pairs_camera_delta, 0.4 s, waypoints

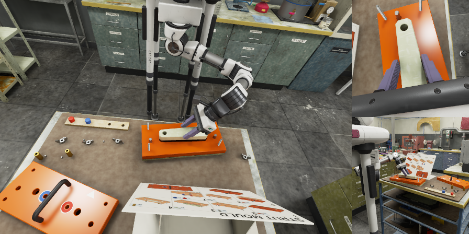R 38 55 691, -69 53 49, -14 -77 63, 44. Base. Camera 649, 10 -64 -76

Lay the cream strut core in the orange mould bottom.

position x=-2 y=+16 z=+17 rotation rx=-0.2 ry=-0.4 rz=+0.3 grip=-5 | base forward=+0 left=+0 turn_left=+0.0
